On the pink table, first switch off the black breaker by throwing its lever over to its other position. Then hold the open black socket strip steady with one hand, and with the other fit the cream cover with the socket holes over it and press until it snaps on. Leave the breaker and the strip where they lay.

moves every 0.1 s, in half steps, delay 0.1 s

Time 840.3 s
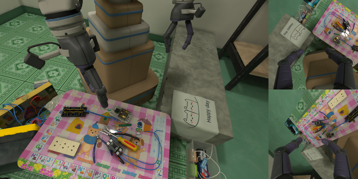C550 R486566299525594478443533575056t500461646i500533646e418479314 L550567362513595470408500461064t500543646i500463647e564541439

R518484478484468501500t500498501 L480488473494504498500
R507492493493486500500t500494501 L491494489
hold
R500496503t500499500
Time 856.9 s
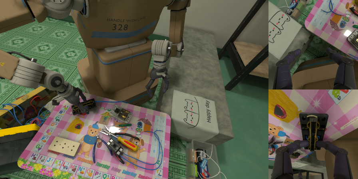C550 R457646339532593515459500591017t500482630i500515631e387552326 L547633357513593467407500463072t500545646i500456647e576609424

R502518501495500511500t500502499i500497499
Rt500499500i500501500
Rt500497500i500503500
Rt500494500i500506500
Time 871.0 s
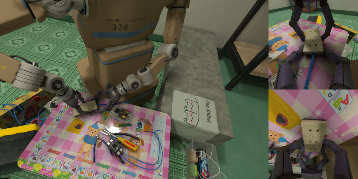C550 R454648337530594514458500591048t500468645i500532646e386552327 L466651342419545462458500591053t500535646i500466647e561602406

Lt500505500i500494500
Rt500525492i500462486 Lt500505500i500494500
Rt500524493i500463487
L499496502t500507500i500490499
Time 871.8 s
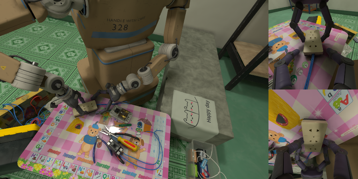C550 R454648337530594514458500591048t500468645i500533646e386552327 L466649343419545462458500591078t500547646i500451646e562602406

R499462502 L545454505504494498500i500503500
R500464500 L563450501508486499500
R500478503 L580446501510480497500
L591444503511478495500e570494518
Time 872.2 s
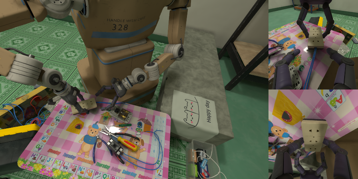C550 R454642337530594514458500591048t500468645i500533646e385548328 L473642344421547461455499589076t500547646i500453647e571603410

L594446506512478497500
R500498500 L589454507512478497500
L577464509511480495500
L559472507508484496500
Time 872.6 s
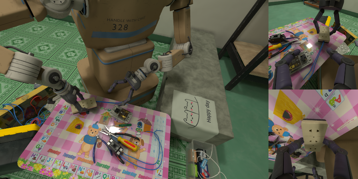C550 R454641337530594514458500591048t500468645i500533646e385547328 L494631345430553452440493579076t500547646i500454646e585602415

L531484505
hold
L502498501
hold
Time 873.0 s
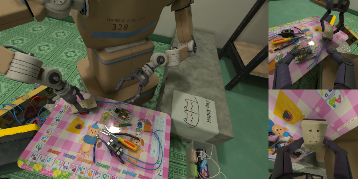C550 R454641337530594514458500591048t500468645i500533646e385547328 L502627346435556449434491575076t500547646i500454646e590601417

hold
R497486500505500489500
R493476500511502478500
R483474496511512474500
R474478491507522476500
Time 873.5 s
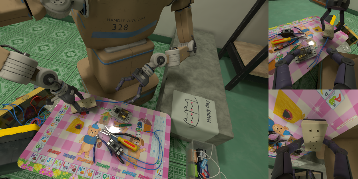C550 R453639337536592517459499591048t500468645i500533646e383543330 L502627346435556449434491575076t500547646i500454646e590601417

R465486490503530485500
R461494489502534494500
R461502489501536498500
R464510489499534502500
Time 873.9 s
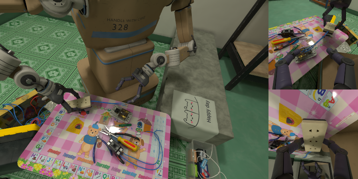C550 R447636335549586512477499597048t500468645i500533646e379532337 L502627346435556449434491575076t500547646i500454646e590601417

R474532491497524510500
R485550497498514520500
R496550499498506523500
R499536502499502519500
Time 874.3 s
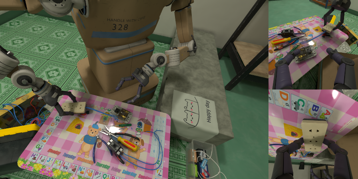C550 R442643332544590503495499600048t500468645i500533646e379533336 L502627346435556449434491575076t500547646i500454646e590601417

R500516503499500512500
R500504503
hold
R500496500
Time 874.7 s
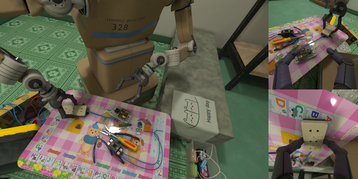C550 R441648332536593502495499600048t500468645i500533646e381539334 L502627346435556449434491575076t500547646i500454646e590601416

hold
Rt500518496i500472492
Rt500506499i500490498
Rt500499500i500501500
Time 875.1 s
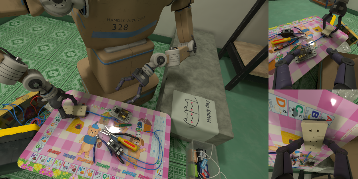C550 R441648332536593502495499600048t500468645i500533646e381539334 L502627346435556449434491575076t500547646i500454646e590601417

Rt500497500i500503500
Rt500496500i500505500
Rt500493500i500507500
hold
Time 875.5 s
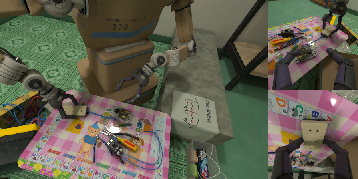C550 R441648332536593502495499600055t500464646i500536646e381539334 L502627346435556449434491575076t500547646i500454646e590601417

Ri500503500
R499494502t500495500i500505500
R498474499t500494500i500506500
R496450492
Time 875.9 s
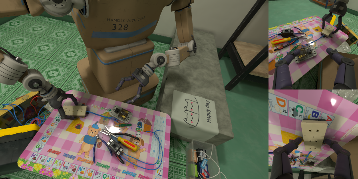C550 R441648332536593502495499600066t500458646i500541646e380538334 L502627346435556449434491575076t500547646i500454646e590601417

R485432470
R474428450
R476438448
R482454460
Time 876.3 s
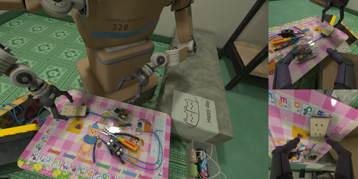C550 R438636326536593502495500600077t500453646i500546646e379528339 L502627346435556449434491575076t500547646i500454646e590601417

R489474477
hold
hold
hold
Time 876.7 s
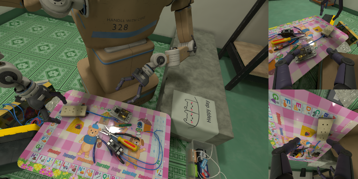C550 R436630321536593502495499600077t500453646i500546646e379524341 L502627346435556449434491575076t500547646i500454646e590601417

hold
hold
hold
hold
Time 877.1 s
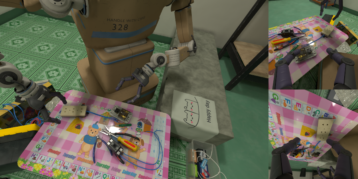C550 R436630321536593502495499600077t500453646i500546646e379524341 L502627346435556449434491575076t500547646i500454646e590601417

hold
hold
hold
hold
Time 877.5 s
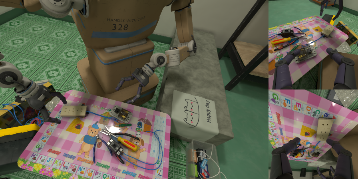C550 R436630321536593502495499600077t500453646i500546646e379524341 L502627346435556449434491575076t500547646i500454646e590601417

done
